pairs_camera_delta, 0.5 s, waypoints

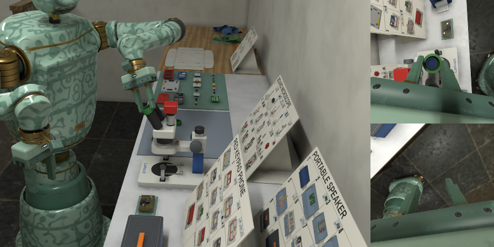R -354 143 1013, -3 90 44, -45 38 -81, 53. L -126 -54 1344, 27 96 -5, -85 26 47, 35. Base. Camera 826, 3 -90 -44

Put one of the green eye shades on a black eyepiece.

R: position x=+0 y=+0 z=+0 grip=+1 | L: position x=+3 y=+3 z=+2 rotation rx=+0.0 ry=+0.0 rz=+0.0 grip=-10
